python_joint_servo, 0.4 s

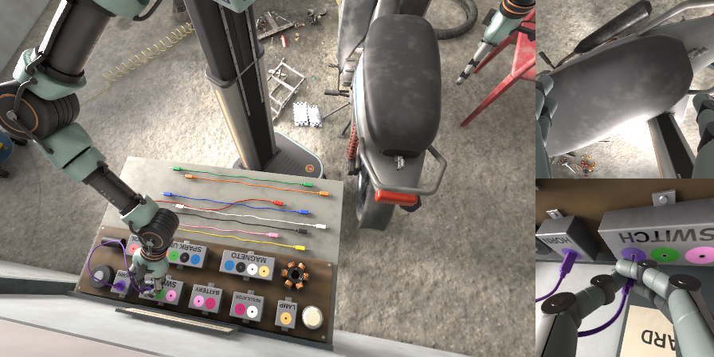R joints -42 53 87 5 -58 10, 172 -683 75, -3 -65 -76, 94 24 -25, 0, tips 0 -6 144, 12 0 144, -12 14 148. L joints 19 16 94 16 -112 91, 502 326 221, 0 0 -100, 0 -100 0, 126, tips 0 75 145, 12 -74 147, -12 -74 147. Torso joints 917. Base. Camera 501 -447 844, -32 24 -91, 76 64 -10
right.servo_j([-0.731, 0.922, 1.520, 0.083, -1.019, 0.167])
right.gripper.move(0.000)
right.move_thumb(0.000, -0.006, 0.144)
right.move_index(0.012, 0.000, 0.144)
right.move_middle(-0.012, 0.014, 0.148)
left.servo_j([0.326, 0.272, 1.634, 0.279, -1.958, 1.589])
left.gripper.move(0.126)
left.move_thumb(0.000, 0.075, 0.145)
left.move_index(0.012, -0.074, 0.147)
left.move_middle(-0.012, -0.074, 0.147)
torso.move(0.917)
base.move(0.000, 0.000, 0.000)

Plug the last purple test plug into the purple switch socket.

right.servo_j([-0.689, 0.875, 1.470, 0.053, -0.996, 0.130])
right.move_thumb(0.000, 0.005, 0.138)
right.move_index(0.012, -0.004, 0.142)
right.move_middle(-0.012, -0.002, 0.141)
left.servo_j([0.327, 0.270, 1.634, 0.276, -1.959, 1.589])
